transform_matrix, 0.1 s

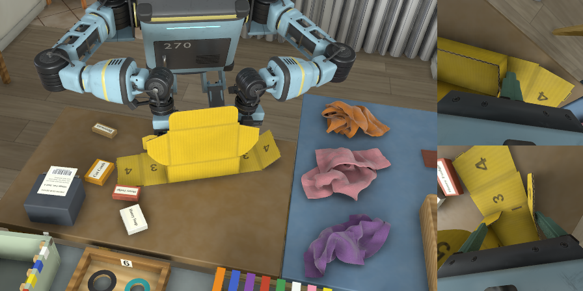R 506 -112 67, 15 3 -99, -98 9 -15, 102. L 477 110 40, 6 -14 -99, -8 99 -14, 0. Camera 1501 -100 1033, -71 10 -70, 12 99 2
right matrix: -0.084 -0.985 0.153 0.506 -0.996 0.089 0.026 -0.112 -0.040 -0.150 -0.988 0.067; gripper: 0.102
left matrix: -0.995 -0.077 0.063 0.477 -0.085 0.987 -0.135 0.110 -0.051 -0.140 -0.989 0.040; gripper: 0.000

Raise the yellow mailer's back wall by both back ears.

right matrix: -0.083 -0.988 0.130 0.505 -0.996 0.088 0.027 -0.113 -0.038 -0.127 -0.991 0.062; gripper: 0.101
left matrix: -0.995 -0.078 0.056 0.483 -0.086 0.986 -0.140 0.082 -0.044 -0.144 -0.989 0.039
